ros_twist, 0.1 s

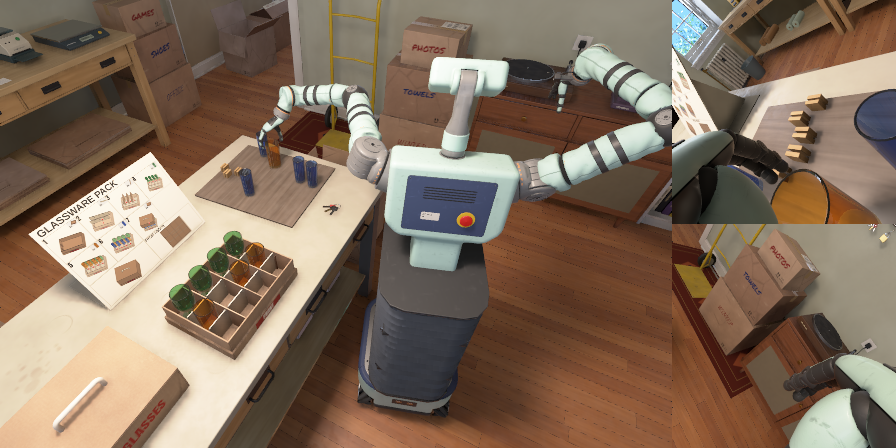R 430 -348 1153, 0 0 -100, 100 0 0, 81, tips 13 -10 103, 18 89 104, 3 90 105. L 434 648 904, 0 -1 -100, 67 -74 0, 70, tips 13 2 105, 18 -81 106, 3 -81 105. Base. Camera -826 162 1768, 69 12 -71, 17 -99 -1

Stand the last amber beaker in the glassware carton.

right_twist: {linear: {x: 0.000, y: 0.000, z: 0.000}, angular: {x: 0.00, y: 0.00, z: 0.00}}
right_gripper: {position: 0.081}
right_thumb: {thumb_x: 0.000, thumb_y: 0.000, thumb_z: 0.000}
right_index: {index_x: 0.000, index_y: 0.000, index_z: 0.000}
right_middle: {middle_x: 0.000, middle_y: 0.000, middle_z: 0.000}
left_twist: {linear: {x: 0.001, y: 0.002, z: -0.041}, angular: {x: 0.00, y: 0.00, z: 0.00}}
left_gripper: {position: 0.051}
left_thumb: {thumb_x: 0.001, thumb_y: -0.030, thumb_z: 0.001}
left_index: {index_x: 0.000, index_y: 0.032, index_z: 0.001}
left_middle: {middle_x: 0.000, middle_y: 0.032, middle_z: 0.000}
cmd_vel: {linear: {x: 0.000, y: 0.000}, angular: {z: 0.00}}
